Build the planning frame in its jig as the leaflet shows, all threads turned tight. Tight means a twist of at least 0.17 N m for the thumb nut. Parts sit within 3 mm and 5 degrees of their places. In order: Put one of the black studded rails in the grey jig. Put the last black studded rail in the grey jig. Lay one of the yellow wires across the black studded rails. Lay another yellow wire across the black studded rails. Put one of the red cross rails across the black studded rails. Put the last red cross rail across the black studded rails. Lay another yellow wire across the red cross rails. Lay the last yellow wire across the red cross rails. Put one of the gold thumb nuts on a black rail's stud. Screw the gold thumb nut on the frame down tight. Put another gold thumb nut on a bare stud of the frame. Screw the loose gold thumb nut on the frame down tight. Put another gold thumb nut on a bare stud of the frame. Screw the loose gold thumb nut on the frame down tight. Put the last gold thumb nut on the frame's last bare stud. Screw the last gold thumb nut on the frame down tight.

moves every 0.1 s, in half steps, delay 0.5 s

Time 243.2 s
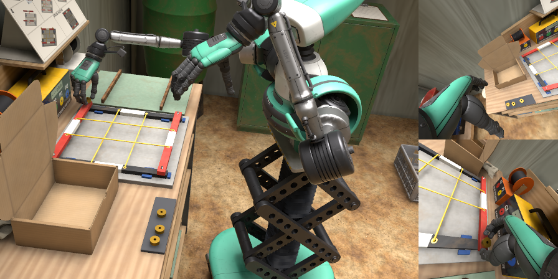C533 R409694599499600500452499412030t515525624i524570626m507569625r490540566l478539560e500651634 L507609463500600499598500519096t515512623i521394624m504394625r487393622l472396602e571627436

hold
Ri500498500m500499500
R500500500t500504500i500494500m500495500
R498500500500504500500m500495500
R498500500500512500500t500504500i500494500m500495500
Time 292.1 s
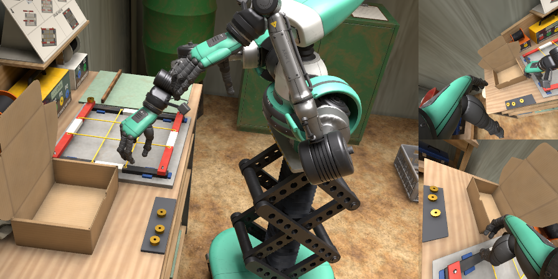C533 R467684502500600500426500433031t515524624i524570625m506570625r490540566l478539560e499652603 L507609463500600499598500519096t515512623i521394624m504394625r487393622l472396602e571627436

R536526441498474500500e524496448
R523540462500484500500e520516466
R509546483
R502530496498498500500
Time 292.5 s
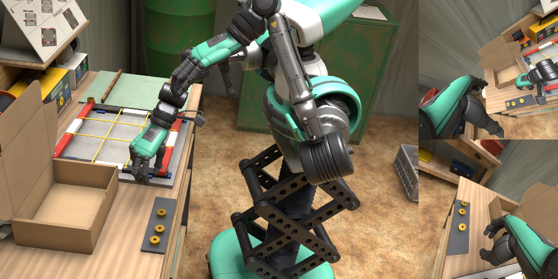C533 R478686484500600500447500415031t515524624i524570625m506570625r490540566l478539560e502649589 L507609463500600499598500519096t515512623i521394624m504394625r487393622l472396602e571627436

R500510502
R500500502
hold
hold
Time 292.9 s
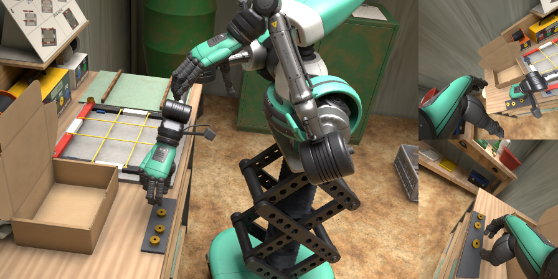C533 R486692471500600501464500407031t515524624i524570625m506570625r490540566l478539560e507646578 L507609463500600499598500519096t515512623i521394624m504394625r487393622l472396602e571627436

hold
R500512502
R502524502
R502526502
